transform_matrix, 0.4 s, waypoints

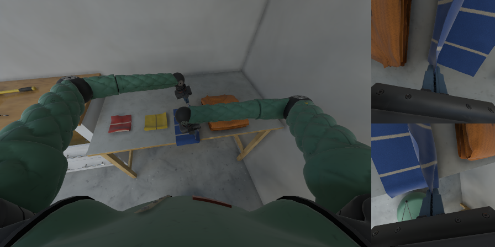R 556 -52 902, 14 -28 -95, 16 -94 30, 2. L 837 -13 903, 10 -30 -95, -15 94 -31, 2. Base. Head 0 53. Camera 141 -1 1554, 60 0 -80, 0 -100 0
right matrix: 0.977 0.159 0.139 0.556 0.193 -0.939 -0.283 -0.052 0.086 0.304 -0.949 0.902; gripper: 0.002
left matrix: -0.983 -0.151 0.100 0.837 -0.174 0.939 -0.295 -0.013 -0.050 -0.308 -0.950 0.903; gripper: 0.002
base: 0.000 0.000 0.000
head: 0.000 0.919

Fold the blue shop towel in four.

right matrix: 0.974 0.145 0.173 0.548 0.211 -0.861 -0.463 -0.010 0.082 0.487 -0.869 0.875; gripper: 0.000
left matrix: -0.982 -0.138 0.127 0.831 -0.183 0.859 -0.479 0.030 -0.043 -0.494 -0.869 0.873; gripper: 0.004
head: -0.001 0.919
